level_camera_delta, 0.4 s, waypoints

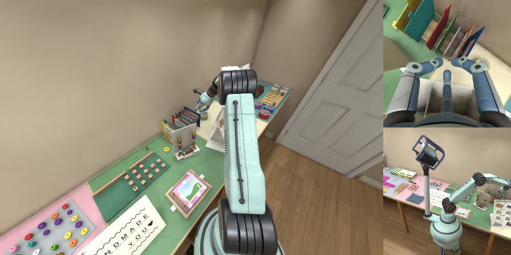R 45 502 749, -47 86 21, 60 13 79, 21, tips 0 -18 147, 16 9 147, -17 10 146. Base. Camera 741, 0 67 74, 100 0 0

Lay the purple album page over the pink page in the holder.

R485574501500500502497t500500500i499500500m502499499
